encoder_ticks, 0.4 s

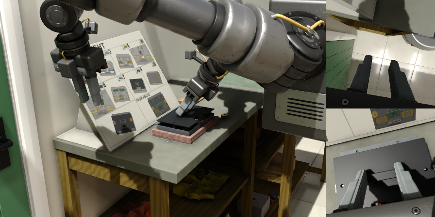R joints 119 -18 -119 127 -70 -22 50, 432 3 63, 57 3 -82, 6 -100 0, 43. L joints 133 52 -125 113 -67 31 -116, 474 329 186, 2 -26 -97, -100 -5 0, 27. Torso joints 683. Base. Camera -169 944 486, 55 -76 -35, -82 -58 -3
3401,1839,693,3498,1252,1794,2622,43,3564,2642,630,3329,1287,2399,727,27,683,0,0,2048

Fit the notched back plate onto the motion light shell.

3381,1830,677,3490,1251,1776,2626,33,3564,2642,630,3329,1287,2399,727,27,683,0,0,2048
